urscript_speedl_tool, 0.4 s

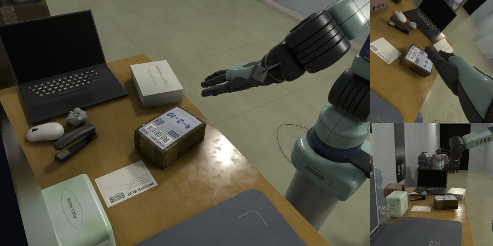R 131 426 514, 0 100 0, -65 0 76, 35, tips 67 96 78, 26 141 100, 4 151 104, -17 142 101, -38 118 91. Camera 712, 3 67 74, 100 -4 0

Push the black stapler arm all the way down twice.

speedl(in_tool([0.000, 0.000, 0.000, 0.00, 0.00, 0.00]), a=5)
rq_move(255)
set_thumb([-0.032, -0.070, 0.030])
set_index([-0.024, -0.183, 0.071])
set_middle([0.000, -0.226, 0.009])
set_ring([0.009, -0.179, 0.027])
set_little([0.017, -0.115, 0.032])
